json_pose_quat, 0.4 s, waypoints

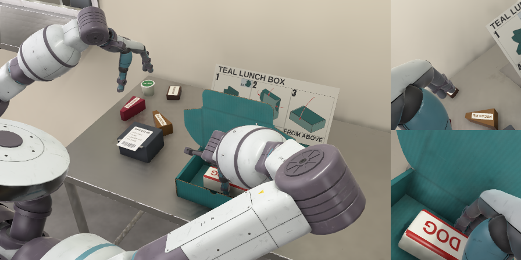R 707 -175 56, 0 0 -100, 100 10 0, 51, tips 22 20 153, 30 91 155, 6 92 155. L 775 230 277, 0 0 -100, -100 0 0, 119, tips 22 14 152, 30 -130 154, 6 -130 154. Base. Camera -163 -670 1023, 65 46 -61, 55 -83 -5
{"right": {"position": [0.707, -0.175, 0.056], "rotation": [0.001, 0.672, 0.741, -0.001], "gripper": 0.051, "thumb": [0.022, 0.020, 0.153], "index": [0.030, 0.091, 0.155], "middle": [0.006, 0.092, 0.155]}, "left": {"position": [0.775, 0.230, 0.277], "rotation": [0.000, -0.707, 0.707, 0.000], "gripper": 0.119, "thumb": [0.022, 0.014, 0.152], "index": [0.030, -0.130, 0.154], "middle": [0.006, -0.130, 0.154]}, "base": [0.000, 0.000, 0.000]}

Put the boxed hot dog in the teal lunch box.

{"right": {"position": [0.707, -0.175, 0.040], "rotation": [0.001, 0.672, 0.741, 0.000], "gripper": 0.036, "thumb": [0.024, 0.041, 0.150], "index": [0.030, 0.079, 0.153], "middle": [0.006, 0.085, 0.153]}}
